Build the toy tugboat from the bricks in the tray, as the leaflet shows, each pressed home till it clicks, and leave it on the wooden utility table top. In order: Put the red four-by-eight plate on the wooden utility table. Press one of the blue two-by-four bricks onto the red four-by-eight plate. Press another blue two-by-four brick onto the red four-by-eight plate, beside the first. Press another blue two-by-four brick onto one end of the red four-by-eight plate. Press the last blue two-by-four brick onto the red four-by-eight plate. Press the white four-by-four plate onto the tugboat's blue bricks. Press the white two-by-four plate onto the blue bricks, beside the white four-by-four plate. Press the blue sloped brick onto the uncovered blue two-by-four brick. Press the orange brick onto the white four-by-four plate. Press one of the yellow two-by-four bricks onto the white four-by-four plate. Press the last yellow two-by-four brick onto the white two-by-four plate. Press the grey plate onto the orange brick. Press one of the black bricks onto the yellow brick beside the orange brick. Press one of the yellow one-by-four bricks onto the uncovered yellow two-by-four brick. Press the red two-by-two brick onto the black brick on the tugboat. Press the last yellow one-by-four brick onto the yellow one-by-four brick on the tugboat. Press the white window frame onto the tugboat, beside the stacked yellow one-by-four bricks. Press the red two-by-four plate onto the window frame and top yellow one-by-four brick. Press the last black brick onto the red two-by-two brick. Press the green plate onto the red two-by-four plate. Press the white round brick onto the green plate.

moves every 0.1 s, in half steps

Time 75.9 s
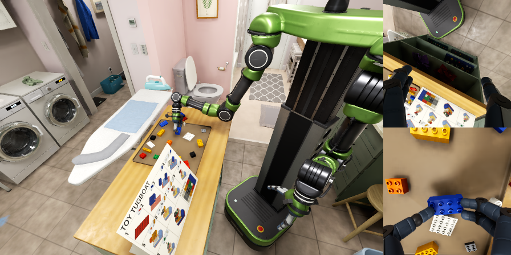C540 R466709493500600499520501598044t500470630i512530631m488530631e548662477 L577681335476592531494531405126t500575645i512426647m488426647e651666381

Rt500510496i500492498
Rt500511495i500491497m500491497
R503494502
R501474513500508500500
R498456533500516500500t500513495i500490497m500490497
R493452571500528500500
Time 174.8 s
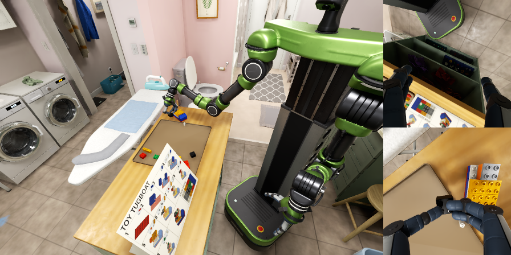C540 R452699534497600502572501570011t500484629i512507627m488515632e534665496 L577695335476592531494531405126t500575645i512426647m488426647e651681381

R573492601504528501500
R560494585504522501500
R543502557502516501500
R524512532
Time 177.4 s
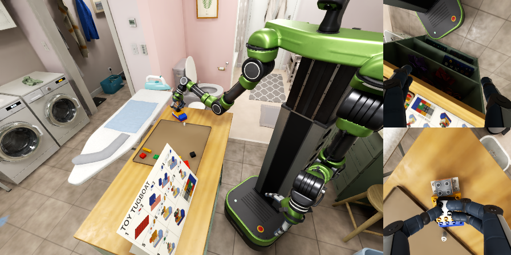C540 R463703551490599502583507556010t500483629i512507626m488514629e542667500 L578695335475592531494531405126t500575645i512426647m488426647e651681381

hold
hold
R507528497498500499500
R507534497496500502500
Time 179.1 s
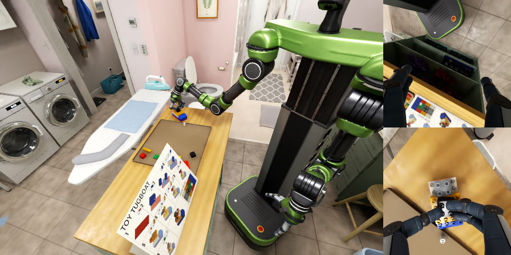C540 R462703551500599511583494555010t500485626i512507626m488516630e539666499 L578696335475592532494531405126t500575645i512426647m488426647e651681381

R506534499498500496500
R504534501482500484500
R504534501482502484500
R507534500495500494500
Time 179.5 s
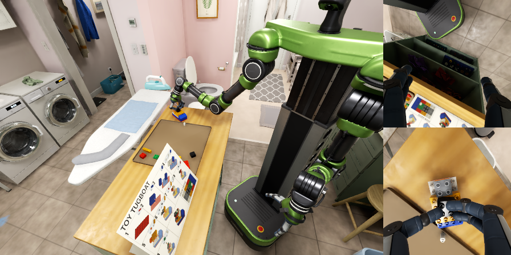C540 R462704551503600507583494555010t500485626i512507625m488517630e538664501 L578696335475592532494531405126t500575645i512426647m488426647e651681381

R510534497504500501500
hold
R508534499503500500500
hold
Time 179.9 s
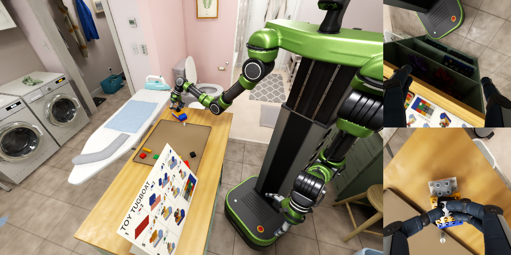C540 R462704551501600509583494555010t500485626i512507625m488517630e539666500 L578696335475592532494531405126t500575645i512426647m488426647e651681381

hold
R508534499494498505500
R508534499491498513500
R508534499496498512500
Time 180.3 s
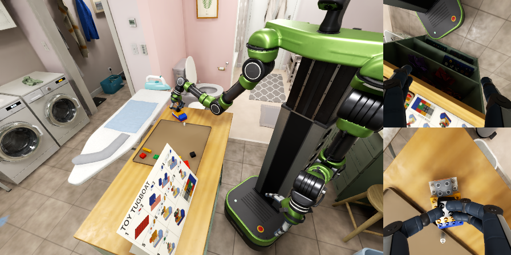C540 R462704551498600508583498555010t500485626i512506625m488516629e540666500 L578696335475592532494531405126t500575645i512426647m488426647e651681381

R508534499507500507500
R507534497516500492500
R505534496520502480500
R504534498513502472500
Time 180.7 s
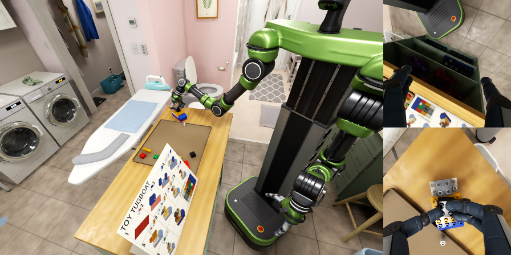C540 R462703550497599514583495555010t500485626i512506625m488516629e541668497 L578695335475592532494531405126t500575645i512426647m488426647e651681381

R503534500500502473500
R503534502488502479500
R506534502480502486500
R508534503479502502500
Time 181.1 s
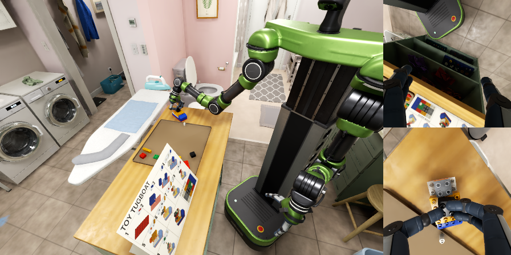C540 R462704550508599512583487554009t500486625i512507626m488518630e536664500 L578696335475592532494531405126t500575645i512426647m488426647e651681381

R510532503480500515500
R512532501492500514500
R511532498505500506500
R510532497510500500500
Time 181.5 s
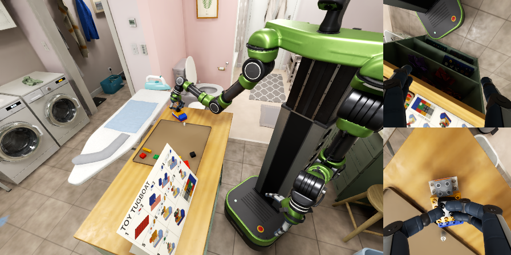C540 R462704551501600506583496555009t500485626i512506625m488517629e538665501 L578695335475592532494531405126t500575645i512426647m488426647e651681381

hold
hold
hold
R506524499t500506499m500490498
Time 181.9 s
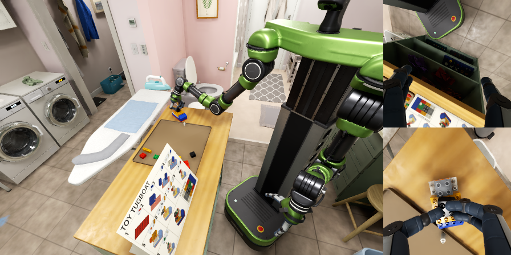C540 R462704550501600509583494555009t500485626i512506625m488517629e539666499 L578695335475592532494531405126t500575645i512426647m488426647e651681381

R506514499500500497500t500502500i500500501m500496500
R503504500501500498500t500499500i500501500m500501500
R503496500500500500500t500498500i500503500m500502500
R503494500t500497500i500504500m500503500
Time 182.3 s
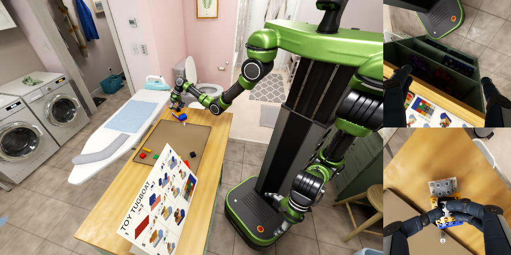C540 R462704551502600509583494555011t500484626i512507625m488518629e539666499 L577695335476592531494531405126t500575645i512426647m488426647e651681381

R504490498
R504488498496504502500
R504484498493506503500t500499502i500508503m500500501
R506482499489510505500t500498503i500509504m500500501
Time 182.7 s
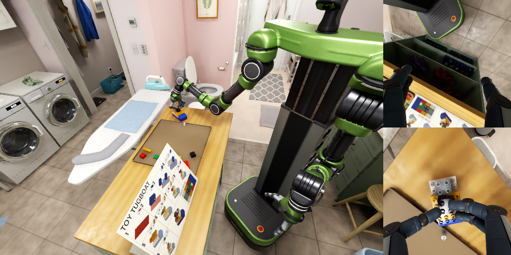C540 R462702550501600507585496553017t500482627i512512627m488520630e539666500 L577695335476592531494531405126t500575645i512426647m488426647e651681381

R506480502487512505500t500498503i500509504
R506484502487510505500t500498502
R506488502488508504500i500503502
Rt500499500
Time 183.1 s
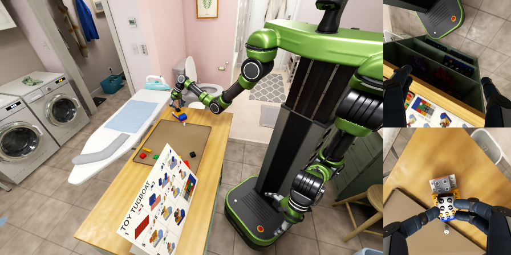C540 R463700550499600500587501549023t500480629i512519630m488520630e539665501 L577695335476592531494531405126t500575645i512426647m488426647e651681381

Rt500499500
R503496500499502502500
hold
R503498500
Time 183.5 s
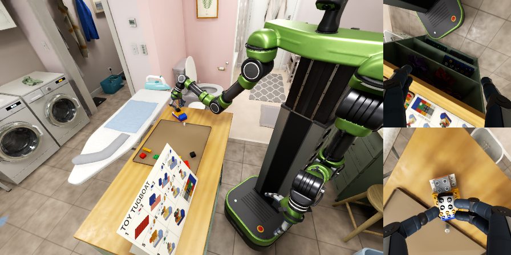C540 R463699550498600499588502548023t500479629i512520631m488520630e540665501 L577695335476592531494531405126t500575645i512426647m488426647e651681381

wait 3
R503500500
hold
hold
R503510500503498500500t500501500i500499500m500499500
R503518500504496501500t500504498i500497499m500497499
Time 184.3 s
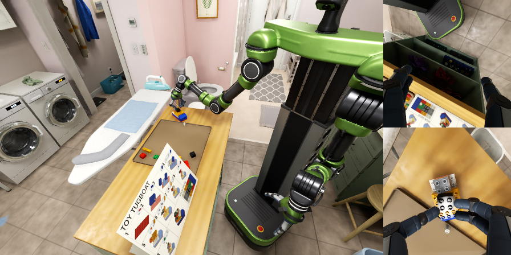C540 R463700551498600499588502548023t500479629i512519631m488520630e540665501 L577695335476592531494531405126t500575645i512426647m488426647e651681381

R501520498504496501500t500501500i500499500m500499500
R501516498
R503508500502498501500
hold
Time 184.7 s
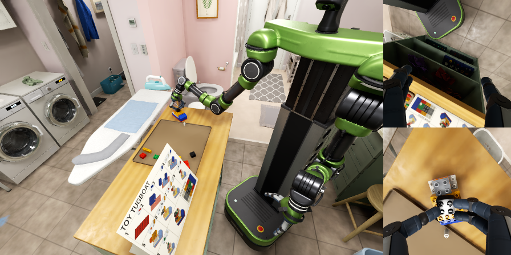C540 R463703550498600501587502549021t500481629i512518630m488518630e540666500 L577695335476592531494531405126t500575645i512426647m488426647e651681381

hold
R503498500
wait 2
Rt500505500i500495500m500495500
hold
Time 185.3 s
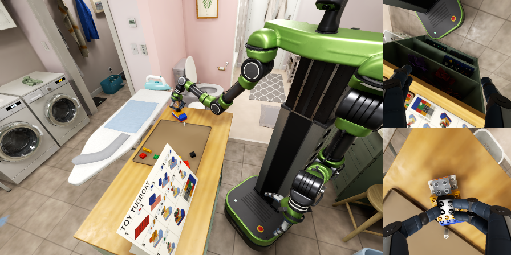C540 R463703550498600501587502550018t500482629i512517631m488517631e540666500 L577695335476592531494531405126t500575645i512426647m488426647e651681381

Ri500495500
Rt500502499i500498499m500499499
Rt500503498i500498499m500498499
Rt500504498i500497499m500497499
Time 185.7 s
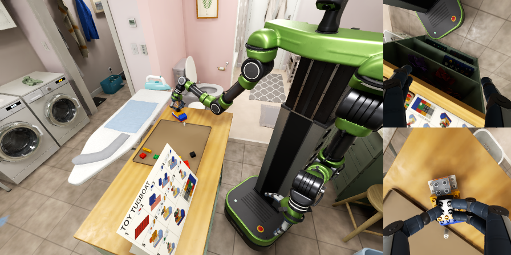C540 R463703551497600501587502550015t500484629i512515631m488516631e540666500 L577695335476592531494531405126t500575645i512426647m488426647e651681381

Ri500497499
Rt500504498i500496498m500496498
Rt500505498
Ri500495498m500495498
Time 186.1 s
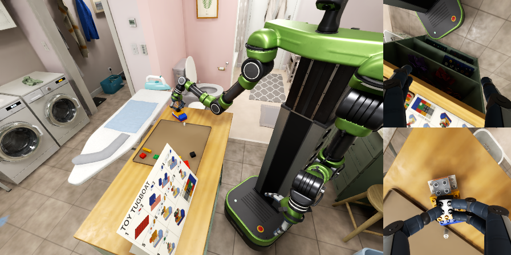C540 R463703551498600501587502550015t500484629i512515631m488515631e540666500 L577695335476592531494531405126t500575645i512426647m488426647e651681381

R503496500t500506497
R503494500
R503492500500492500500t500507496i500494497m500494497
R502492501496476499500
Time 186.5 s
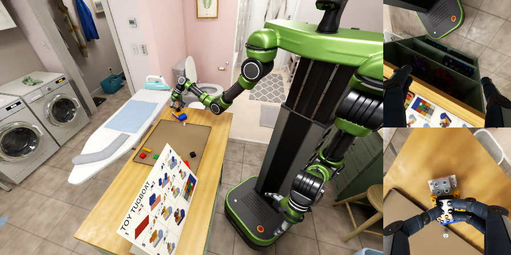C540 R463702550498600501586502551015t500483629i512515631m488515631e540666501 L577695335476592531494531405126t500575645i512426647m488426647e651681381

R500494503496470499500t500508495
hold
Rt500510495i500493497m500493497
hold
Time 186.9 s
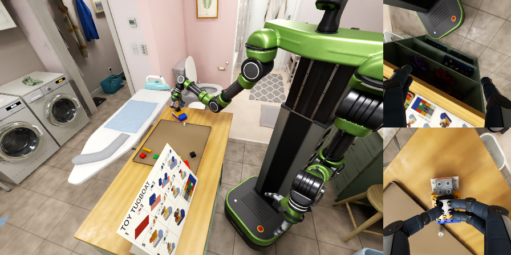C540 R462702551498600499579502561015t500484629i512515631m488515631e538664503 L577695335476592531494531405126t500575645i512426647m488426647e651681381

Rt500511494i500492496m500492496
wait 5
R502498501498502499500
R502500501
R502502501
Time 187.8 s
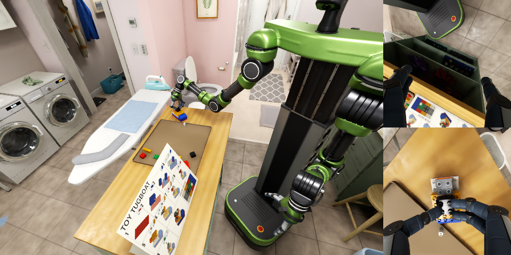C540 R462702551499600498579502561015t500484629i512515631m488515631e538663504 L577695335476592531494531405126t500575645i512426647m488426647e651681381

R502506501
R502510501
R503514500
R506516499
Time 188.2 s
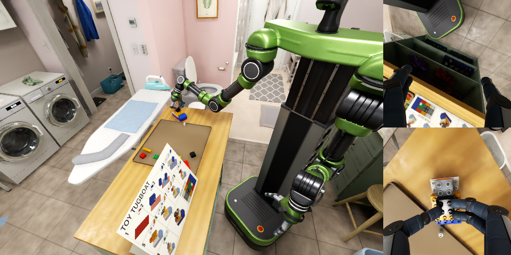C540 R462703551499600498580502560015t500484629i512515631m488515631e538663504 L578695335476592531494531405126t500575645i512426647m488426647e651681381

R506520499
R506518499
R506520499
hold
